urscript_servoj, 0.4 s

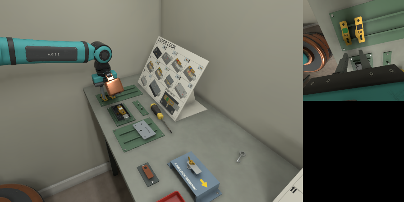R joints 19 11 93 0 76 99, 727 -226 58, 0 0 -100, 88 -47 0, 33. Camera 190 -865 574, 68 47 -57, 56 -83 -2
servoj([0.3269, 0.1912, 1.6270, -0.0031, 1.3211, 1.7304])
rq_move(179)

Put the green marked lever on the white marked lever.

servoj([0.2553, 0.1871, 1.6444, 0.0047, 1.3030, 1.8000])
